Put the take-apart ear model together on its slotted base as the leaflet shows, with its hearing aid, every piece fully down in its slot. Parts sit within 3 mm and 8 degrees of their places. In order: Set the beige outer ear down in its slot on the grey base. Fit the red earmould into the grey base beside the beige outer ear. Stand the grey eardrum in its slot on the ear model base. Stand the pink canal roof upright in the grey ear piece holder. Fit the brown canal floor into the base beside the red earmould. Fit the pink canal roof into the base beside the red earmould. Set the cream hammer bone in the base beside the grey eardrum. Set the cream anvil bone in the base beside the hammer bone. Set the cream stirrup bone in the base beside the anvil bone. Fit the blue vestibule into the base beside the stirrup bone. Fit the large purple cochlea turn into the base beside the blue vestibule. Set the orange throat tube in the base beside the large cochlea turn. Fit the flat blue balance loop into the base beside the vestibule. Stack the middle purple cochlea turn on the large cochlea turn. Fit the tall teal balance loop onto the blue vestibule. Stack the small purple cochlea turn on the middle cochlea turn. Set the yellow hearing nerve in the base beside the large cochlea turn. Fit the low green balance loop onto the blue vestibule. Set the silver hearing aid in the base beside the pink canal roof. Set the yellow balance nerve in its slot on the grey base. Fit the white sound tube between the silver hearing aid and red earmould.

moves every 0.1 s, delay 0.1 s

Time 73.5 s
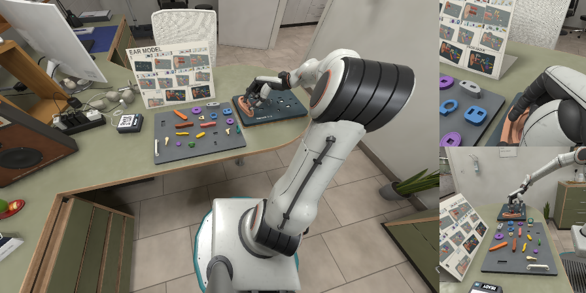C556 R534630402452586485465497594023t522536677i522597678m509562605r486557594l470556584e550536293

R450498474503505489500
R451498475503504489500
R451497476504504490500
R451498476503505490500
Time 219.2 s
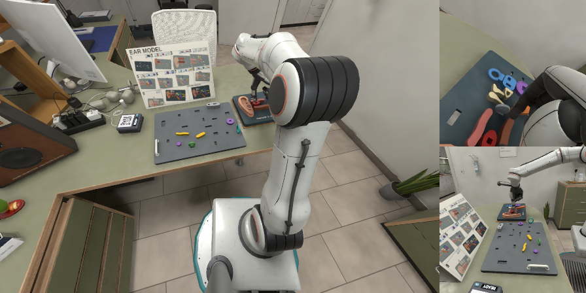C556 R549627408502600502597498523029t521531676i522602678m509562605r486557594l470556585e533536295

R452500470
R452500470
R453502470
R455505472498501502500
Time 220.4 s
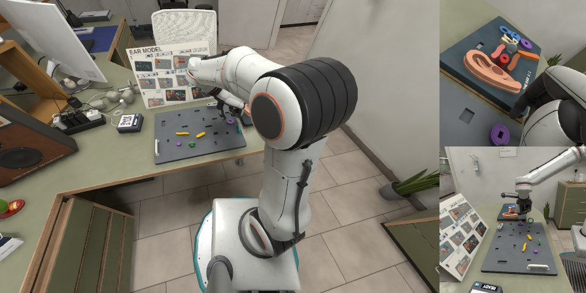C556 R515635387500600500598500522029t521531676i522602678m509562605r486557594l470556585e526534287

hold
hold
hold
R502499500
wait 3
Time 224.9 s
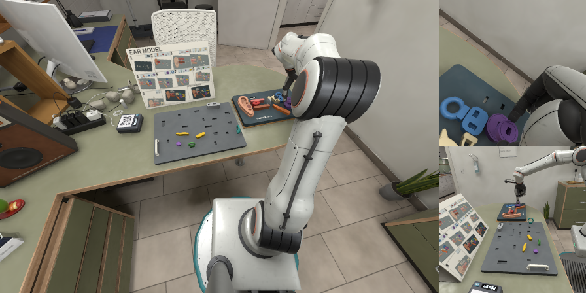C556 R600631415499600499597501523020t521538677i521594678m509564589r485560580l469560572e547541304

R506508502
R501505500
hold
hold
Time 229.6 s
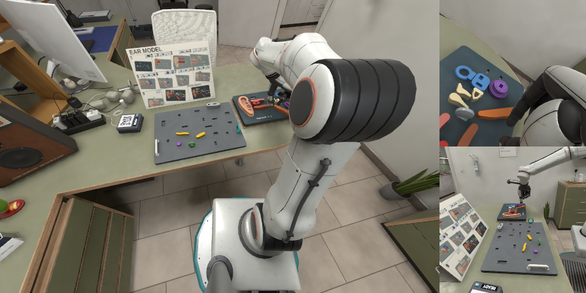C556 R568626397503600502598497521003t521548676i523584677m509562605r486557593l470556584e538532284

R453500471499501500500t500498501i500502501r500500501
R453500470499501500500t500501500i500499500
R453500470499501500500t500501500i500501500
R453500470499502500500t500501500
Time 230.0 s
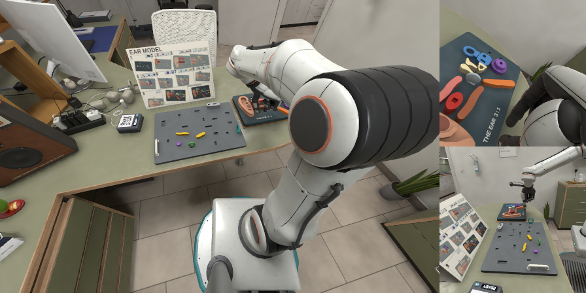C556 R548625384505600502598495519004t522548676i523584678m509562605r486557594l470555585e535530275

R454500472l500501500
R455500472498501501500
R462503476498501501500
R470505482
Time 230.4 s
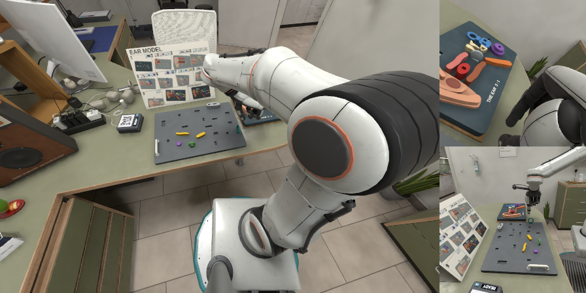C556 R528626372506600502598494517004t522548677i523585678m509562605r486557594l469556585e534530271

R482507489
R492508494499500501500
R498506498
hold
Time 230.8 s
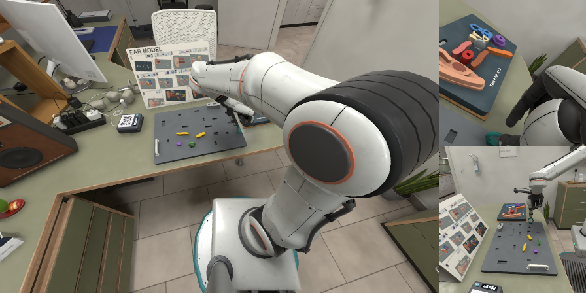C556 R524629370506600501598494517004t522548677i523585678m509562605r486557594l469556585e533530272

hold
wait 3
R501500500
hold
hold
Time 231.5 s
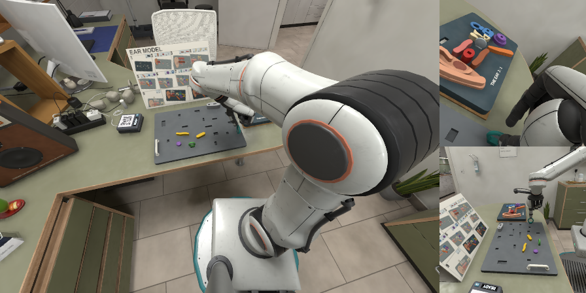C556 R524629370505600501598495517004t522548677i523585678m509562605r486557594l469556585e533530272

R501500499
R501501499
R501506499
R500511499
R500511499
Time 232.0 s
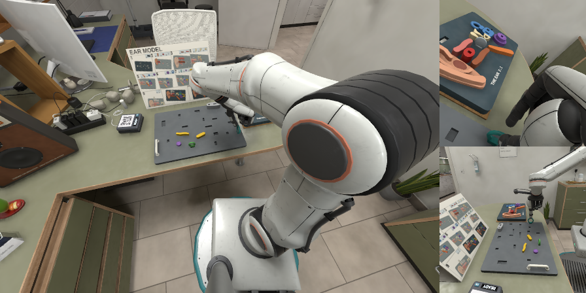C556 R524631370505600501598495517004t522548677i523585678m509562605r486557594l469556585e532530273

R501509499t500503500i500498500
R501505499t500505500i500496500
R501502499i500496500
Rt500505500i500495500
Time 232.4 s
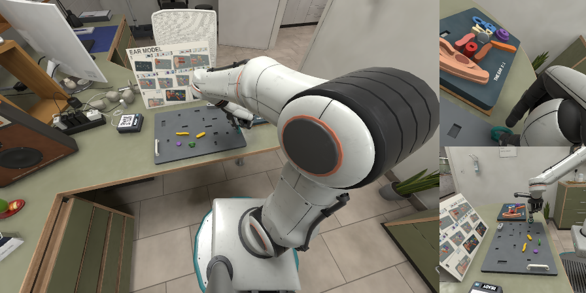C556 R524635370505600501598494517000t522552677i523582678m509562605r486557594l469556585e532530274

Rt499504500i500495500
Rt499500500i500499500
Rt500503498i500496498m500500499r500500499l501500499
Rt501508497i501493497m500500496r500500496l501500496
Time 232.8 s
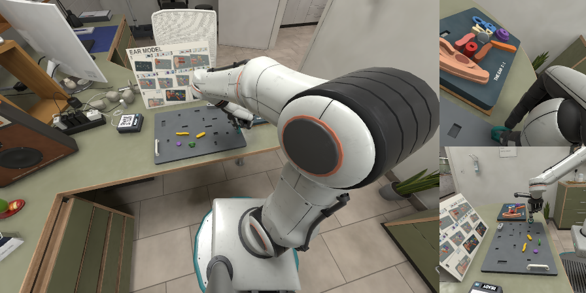C556 R524635370505600501598495517000t521553677i523580679m508562605r486557594l470556585e532530274

Rt501511497i501491497m500500495
Rt501510497m500500495r500500496l501501496
R500495500m500500496r500500496l501501496
R501489500m500500496r500500496
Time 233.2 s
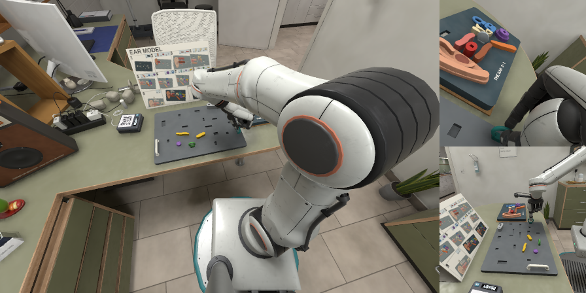C556 R524634370505600501598495517000t521555676i523579678m509562599r486557589l470557579e532530274

R502482500m500500496r500501496l500501497
R504477502m500500496r500501496l500501497
R510475508m500500496r500501496l500501497
R517476515m500500496r500501496l500501497
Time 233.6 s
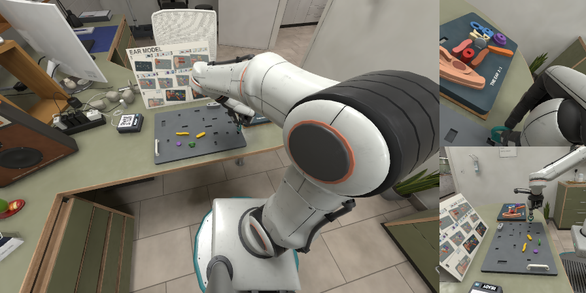C556 R525626371505600501598495517000t521555676i523579678m509563595r486557584l470558576e533530271

R526481522m500500496l500501497
R533488528500501499500m500501496r499502498
R537494531500501499500
R538498532
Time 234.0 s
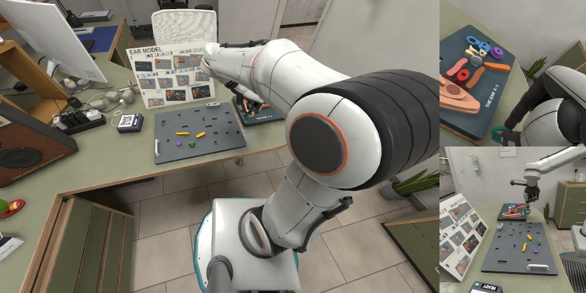C556 R537619381505600500599495516000t521555676i523579678m509564590r486559581l469559573e534531276

R538499532m500500499r500502499
R539499533501501499500
R539499533
R538500532
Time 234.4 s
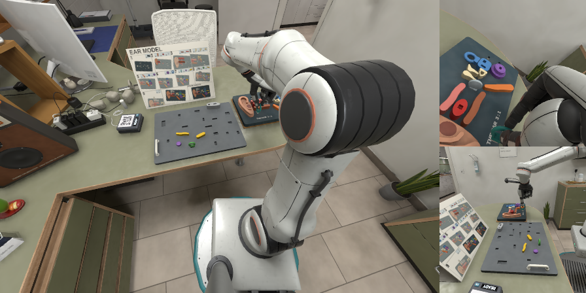C556 R554619395505600499599495515000t521555676i523579678m509564589r486561580l469559572e535533287

R538500532
R538499533
R538499533502501499500
R537499532
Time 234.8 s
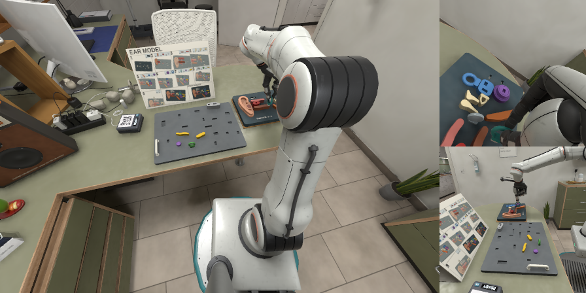C556 R573619411505600499599495515000t521555676i523579678m509564589r486561580l469559572e538538299

R537500531
R535500529501500499500
R529504524
R521509519
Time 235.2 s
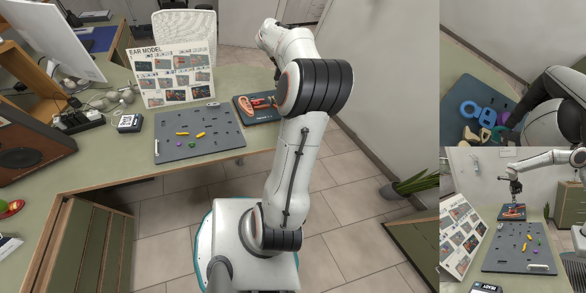C556 R586619422505600499599495514000t521555676i523579678m509564589r486561580l469559572e543545311

R511510511
R504509505
hold
R499502499501500500500
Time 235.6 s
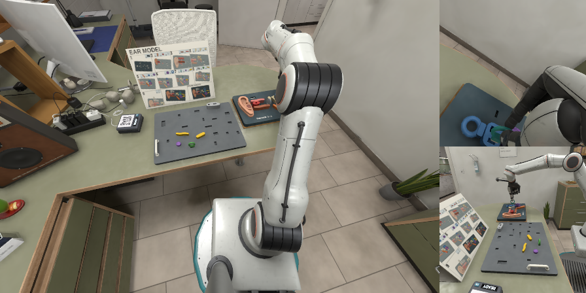C556 R591624427506600499599495514000t521555676i523579678m509564589r486561580l469559572e544548314

R500499499
hold
hold
R499501499501500498500
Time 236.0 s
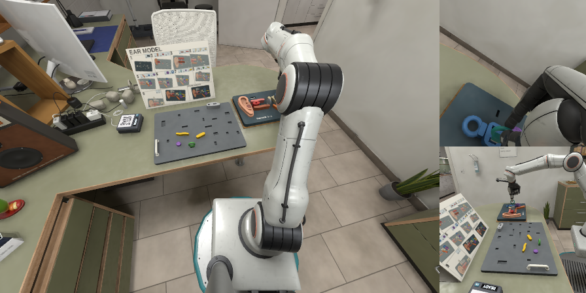C556 R591624427505600500599495514000t521555676i523579678m509564589r486561580l469559572e544548314

R498503499501500497500
R498505498
R500505498
R501504499
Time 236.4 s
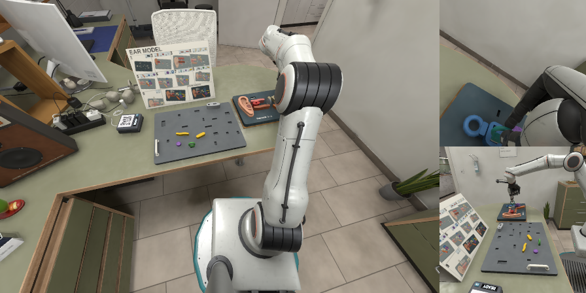C556 R590626426508600501599492514000t521555676i523579678m509564589r486561580l469559572e543547314

R500503500
R500504499
R500504499
hold
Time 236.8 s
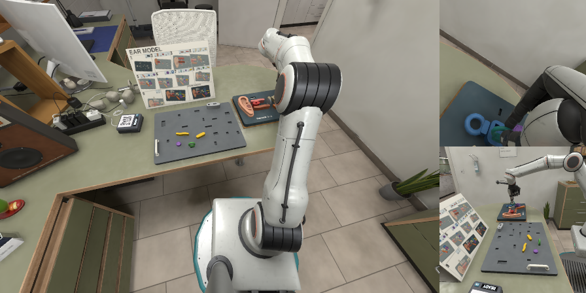C556 R590628427508600501599492514000t521555676i523579678m509564589r486561580l469559572e543548314

hold
Rt501506498i501493498
R500499499t500502499i500498499
Rt500499500i500501500
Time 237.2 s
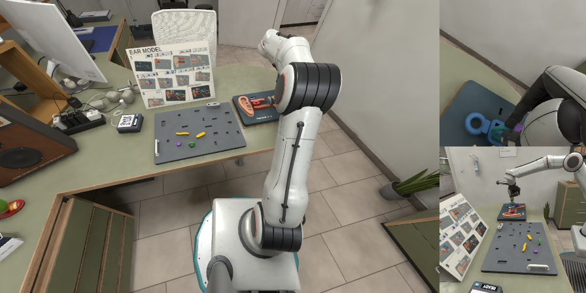C556 R590628427508600501599492514000t521554676i523579678m509564589r486561580l469559572e543548314

Rt500499500i500502500
Rt500499500i500502500
Rt500498500i499502500
R500498499t500498500i499503500
R500494499
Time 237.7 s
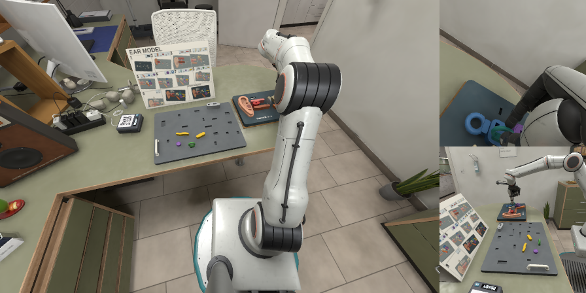C556 R590627426508600501599492514001t521551676i522582678m509564589r486561580l469559572e543548314

R500489499t500497500i499503500m500497505r500499502l500500504
R496485496500498500500t500492500i499508500m500496507r500497509l500498504
R489483493500496500500t500487500i499513500m500499510r500498506l501497509
R478485487500492500500t500488500i499512500m500500506l500499505
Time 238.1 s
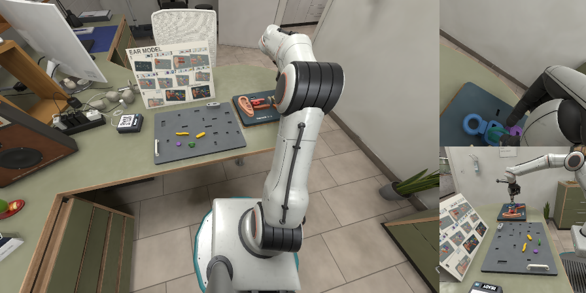C556 R588622425508600501598492517010t521544676i522590678m509560597r486558587l469557578e542545311

R468490482500488500500i500507500m499500504r500500503l500500504
R459494476500484501500m500500503l500500502
R455498474500482501500m500500503l501500502
R454499473499482501500m500500503r500500503l501500502
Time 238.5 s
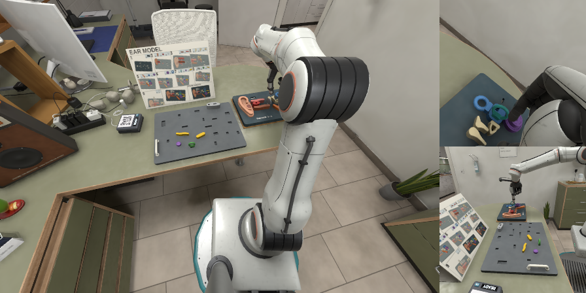C556 R572620416508600503592492538021t521537676i522597678m509561602r486558590l469556582e538536295

R453500472499481501500m500500503l501500502
R454499473499481502500m500501503r500500503
R454499473499482502500r500499502l500499501
R453499473499482502500
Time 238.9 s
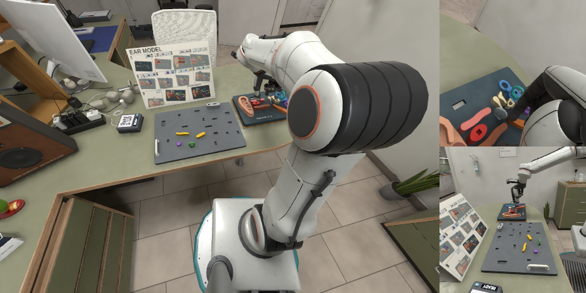C556 R548620404506600504575492565022t521536676i522597678m509561605r486558593l470556584e536531278

R453500473499481502500
R453500473499481502500
R454499474498482502500l501500500
R453499474498481502500
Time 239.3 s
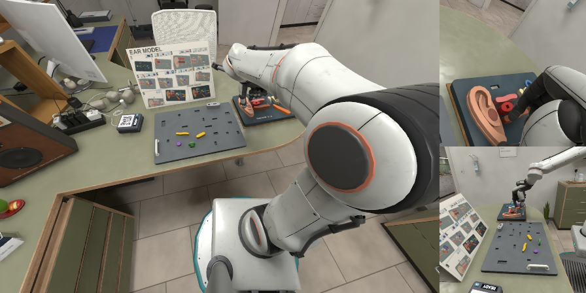C556 R530620394505600504557494582022t521536676i522597678m509561605r486557593l469556584e538529264

R454499474498481502500
R453499473499481502500
R454499474499481502500
R453500474498481502500
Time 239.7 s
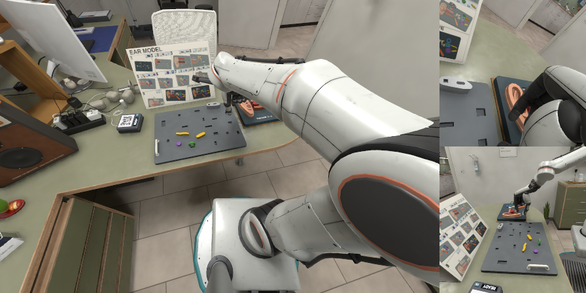C556 R507620382503600505529495596022t521536676i522597678m509562605r486557593l470556584e541529255

R453500474498481502500
R453499474498481502500
R453499475498481502500
R452499475498481501500
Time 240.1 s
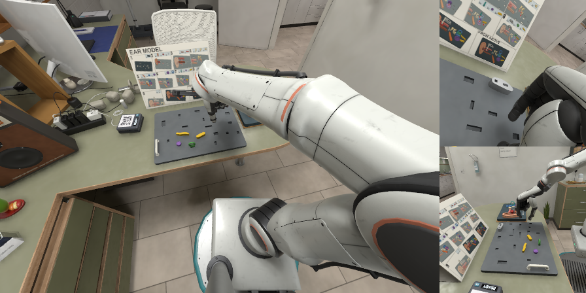C556 R489620372502600504504496600022t521536676i522597678m509562605r486557593l470556584e545530251

R453500474498482501500
R453502474498481502500
R454505474498481502500
R455512475498482501500
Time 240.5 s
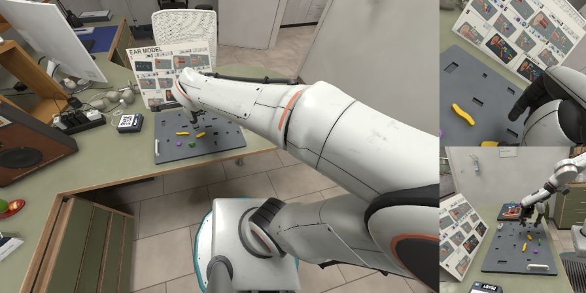C556 R466622359502600503473498596022t521536676i522597678m509562605r486557593l470556584e546530252

R456518477498483501500
R463523481498485502500
R474522486498489502500
R485518492499494502500
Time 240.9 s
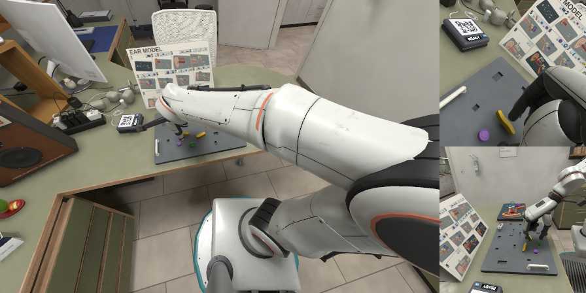C556 R453625349502600501456500590022t521536676i522597678m509562605r486557593l470556584e542524254

R494512497499498502500
R499506499
hold
hold
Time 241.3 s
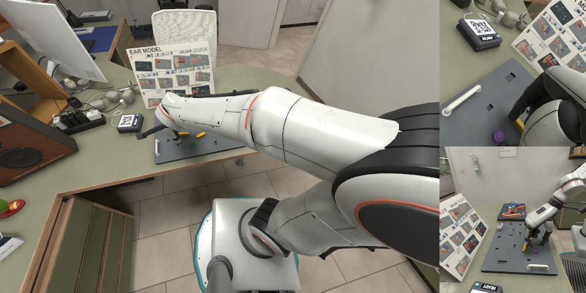C556 R451629348500600500455500589022t521536676i522597678m509562605r486557593l470556584e541524256

hold
hold
R501503501t500502500i499498500
R501508501t500504500i499496500
R501514500i500495500
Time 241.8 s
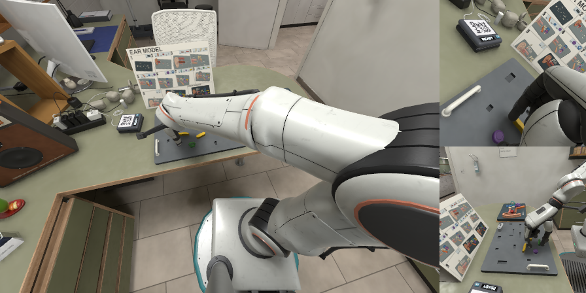C556 R451631349500600500455500589019t521538676i521596678m509562605r486557593l470556584e540524256

R501516500500499501500t501502500m500500499
R501514500t500500501i500498500m499500500
R501511500t501501500i500498499
R501506500t500505499i500494499m500500498r500500498l500500498
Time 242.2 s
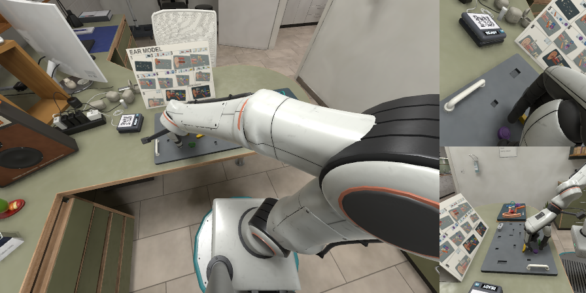C556 R451637349500600500454500589016t521540677i522592678m509561605r486557593l470556584e538524258

R501502500t500504500i500496500m500500501r500500501l500499500
R501500500t500503501l500500501
Rt500502501i500497501l500500501
Rt500504500i500496500
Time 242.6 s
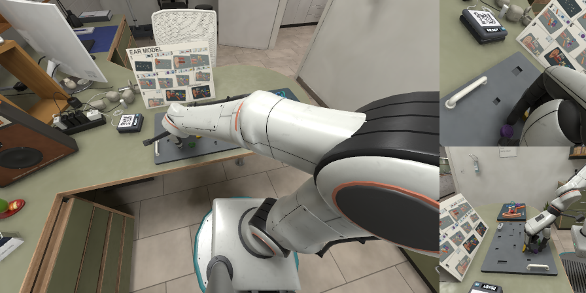C556 R451638349499600500454500589010t521544677i522588678m509561606r486557594l470555585e538524258

Rt500506500i500495500
Rt500503499i500497499m500501500r500500499
Rt501507498i501493498m500500497r500500497l501500498
R501500500t501510497i502490497m500499495r500500496l501501496
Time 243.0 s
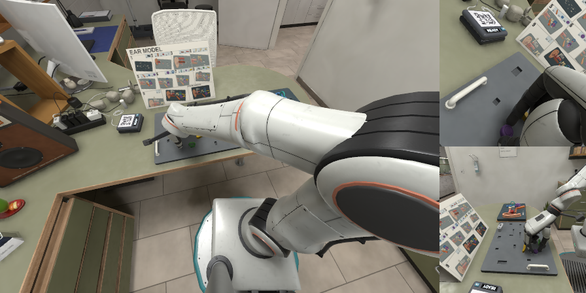C556 R451638349499600500454500589008t521545677i522587678m509562605r486557593l470555584e538524259

R501495500t501511497m500500495r500500496
R501489500t500511497i501489497m500500495r500500496l501501496
R502480500t501511497m500500495r500500496l501501497
R505474501m500500496r499500496l501501497
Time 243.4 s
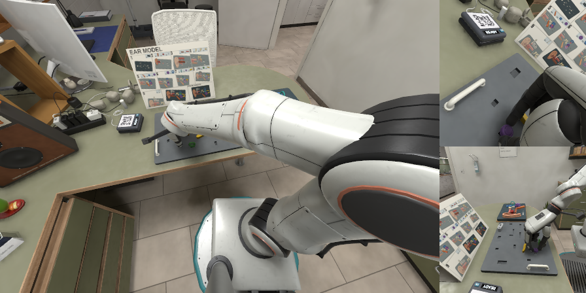C556 R452632349499600500454499589007t521546677i522586678m509562598r486557587l470557579e540524257

R513471505m500500496r499501496l500501497
R523471510m500500496r500501496l500500497
R535472516m500500496r500501496l500501497
R544477519m500500496r500501496l500501497
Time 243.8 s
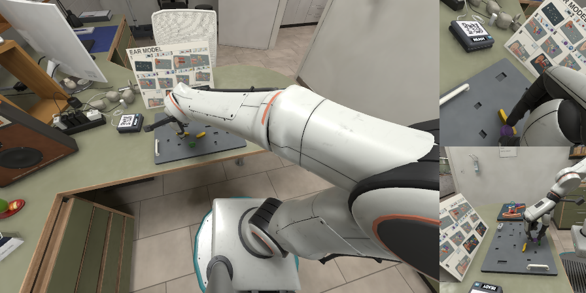C556 R461621353499600500454499589007t521546677i522586678m509562594r486558583l470558575e545525250

R550485522499500499500m500501496l500501497
R551493522r499502498l500501498
R552498523
R552500523
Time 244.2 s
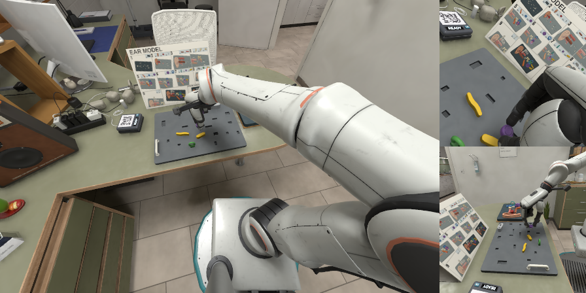C556 R482622365499600499453500588007t521546677i522586678m509563590r486559580l469559572e545530248

R552500523m500501499r500502499
R552500523499501498500
R552500523
R551500522500500498500
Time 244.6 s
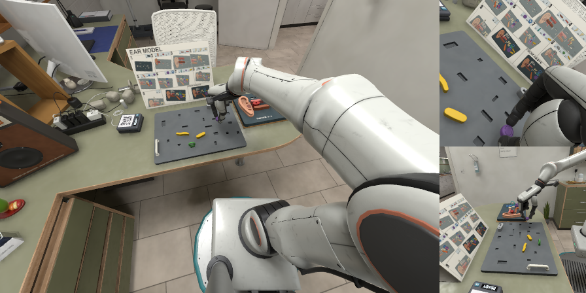C556 R504622375499600499454501589008t521546677i522586678m509564589r486561579l469559572e540530250

R552501522
R551500522
R550500522
R551500523499500498500
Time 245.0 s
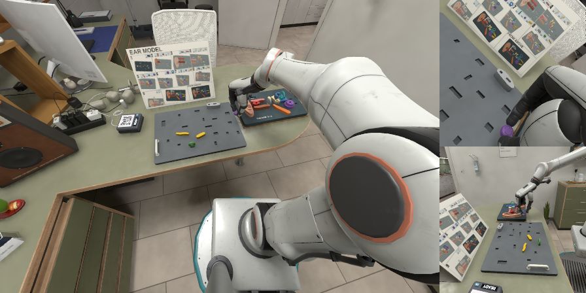C556 R526622384499600499453501588008t521546677i522586678m509564589r486561579l469559572e539529259

R551500523
R550500522
R550499522
R552499522
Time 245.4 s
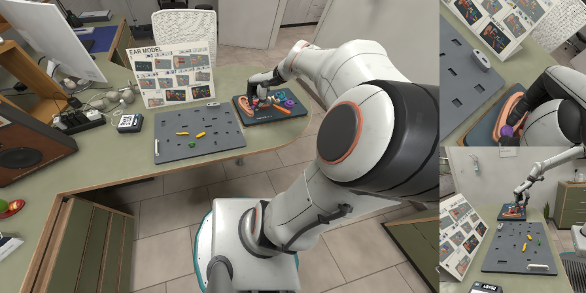C556 R549622394500600498453502588008t521546677i522586678m509564589r486561579l469559572e542530272

R550500522
R551500522
R550499522499500499500
R551499522
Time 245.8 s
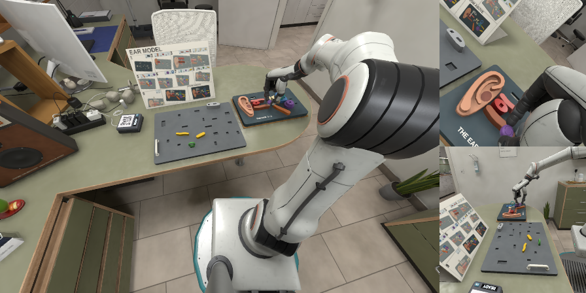C556 R573621405500600496453503588008t521546677i522586678m509564589r486561579l469559572e550534286

R551499522
R549500521
R545502520500501498500
R537505517
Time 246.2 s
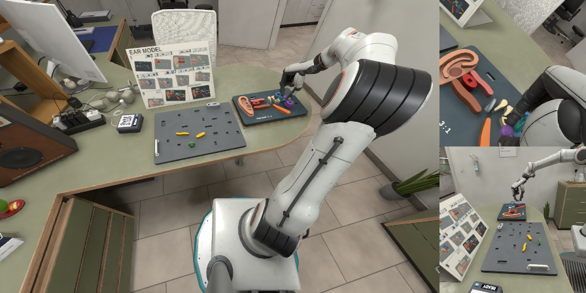C556 R592622413501600496453504588008t521546677i522586678m509564589r486561579l469559572e561541300

R527509512
R516513506
R506513502
R501510500
